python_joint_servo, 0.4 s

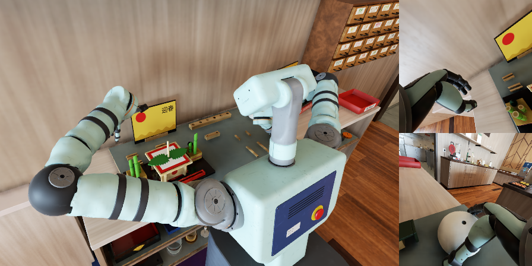R joints 111 80 -128 120 -136 117 1, 380 -445 827, 23 -47 -85, -88 -48 3, 81, tips 13 -18 99, 18 96 100, 3 97 101. L joints 145 98 -115 121 -125 90 -136, 498 330 1055, 0 0 -100, -94 -34 0, 22, tips 13 -22 105, 20 -57 105, 5 -57 105. Torso joints 164. Base. Camera -179 444 1584, 65 -45 -62, -53 -84 5
right.servo_j([1.941, 1.390, -2.241, 2.093, -2.376, 2.043, 0.020])
right.gripper.move(0.081)
right.move_thumb(0.013, -0.018, 0.099)
right.move_index(0.018, 0.096, 0.100)
right.move_middle(0.003, 0.097, 0.101)
left.servo_j([2.533, 1.710, -2.002, 2.117, -2.178, 1.563, -2.375])
left.gripper.move(0.022)
left.move_thumb(0.013, -0.022, 0.105)
left.move_index(0.020, -0.057, 0.105)
left.move_middle(0.005, -0.057, 0.105)
torso.move(0.164)
base.move(0.000, 0.000, 0.000)

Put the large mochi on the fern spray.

right.servo_j([1.941, 1.389, -2.241, 2.092, -2.375, 2.043, 0.019])
right.gripper.move(0.076)
right.move_thumb(0.013, -0.010, 0.103)
right.move_index(0.018, 0.090, 0.103)
right.move_middle(0.003, 0.087, 0.105)
left.servo_j([2.532, 1.709, -2.002, 2.115, -2.177, 1.562, -2.374])
